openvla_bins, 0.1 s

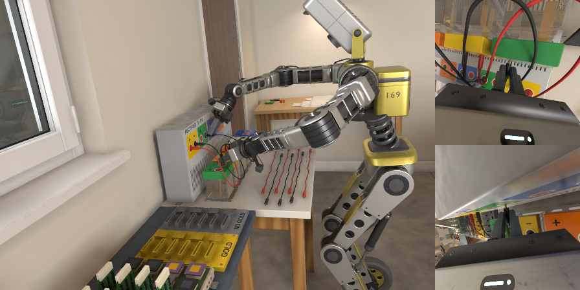R -25 -51 1458, -46 88 -13, 30 30 91, 11. L 23 54 1334, -63 29 72, -66 28 -69, 11. Base. Camera 579, -11 -95 -29

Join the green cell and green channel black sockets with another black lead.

125 128 129 128 128 128 1 128 132 129 128 128 128 3 128 128 128
